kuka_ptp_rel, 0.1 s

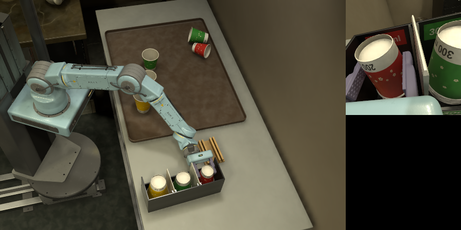R joints -5 68 -12 71 -127 68 -52, 800 -171 920, 56 -82 -8, -82 -57 1, 57. Torso joints 524. Base. Camera 831 -904 2335, -12 56 -82, 96 29 5

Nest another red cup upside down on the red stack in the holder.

PTP_REL {A1 0.04, A2 0.64, A3 -0.08, A4 -0.36, A5 -0.06, A6 0.03, A7 0.31}
GRIP(56.7)
